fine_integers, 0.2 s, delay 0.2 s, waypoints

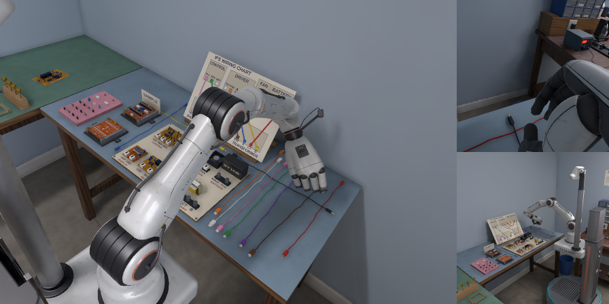R 712 -179 915, 26 -37 -89, -69 -72 10, 7, tips 25 46 155, 25 87 156, 9 62 105, -14 57 94, -30 56 85. Base. Camera -134 -354 1719, 62 42 -66, 63 -77 11
71234,-17873,91462,26389,-10189,5632,659,2465,4643,15470,2528,8662,15639,881,6202,10528,-1401,5703,9395,-3041,5555,8456,0,0,0

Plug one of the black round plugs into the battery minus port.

73621,-21469,88373,24272,-14009,5953,679,2473,4616,15483,2513,8688,15648,850,6153,10561,-1397,5718,9434,-3039,5496,8504,-43,42,0
